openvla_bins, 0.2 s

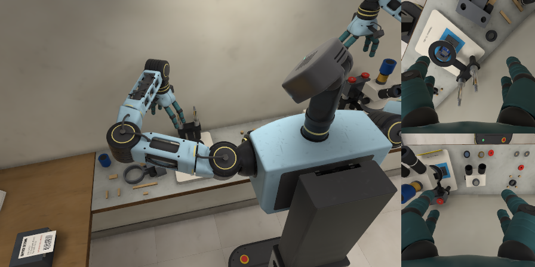R 528 -277 1000, 8 68 73, -98 19 -7, 101, tips 18 -59 131, 19 59 131, -19 59 131, -19 -59 131. L -129 -68 1140, 8 68 73, -75 -44 49, 112, tips 19 66 131, 19 -66 131, -19 -66 131, -19 66 131. Base. Camera 1875, -8 -68 -73

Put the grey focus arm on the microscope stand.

128 128 128 128 128 128 232 128 128 128 128 128 128 128 128 128 128 128 128 116 156 140 131 147 148 255 128 128 128 128 128 128 128 128 128 128 128 128 128 128 128
